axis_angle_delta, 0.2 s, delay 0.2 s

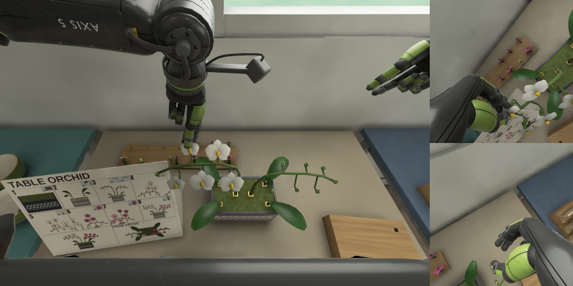R 431 -367 435, -2 55 -83, 44 -74 -50, 25, tips 15 27 124, 23 67 125, 6 67 125, -10 40 66, -21 39 60. L 322 56 375, -48 21 -85, -87 3 49, 0, tips 15 -38 125, 24 -53 126, 7 -52 126, -10 -41 61, -22 -40 55. Base. Head 0 54. Camera 96 -2 682, 58 0 -81, 0 -100 0

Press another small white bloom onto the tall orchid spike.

right position: 0.0 0.0 0.0; gripper: 2.5; thumb: 0.0 0.0 -0.1; index: 0.0 0.0 0.0; middle: 0.0 -0.1 0.0; ring: 0.0 0.0 0.0; little: 0.0 0.0 -0.1
left position: -0.1 0.1 -1.1; rotation: -0.57 -0.72 0.39 0.2; thumb: 0.1 -0.5 -0.1; index: -0.1 0.2 -0.1; middle: 0.0 0.3 -0.1; ring: 0.0 0.0 0.0; little: 0.0 0.1 0.1
base: 0.0 0.0 0.0
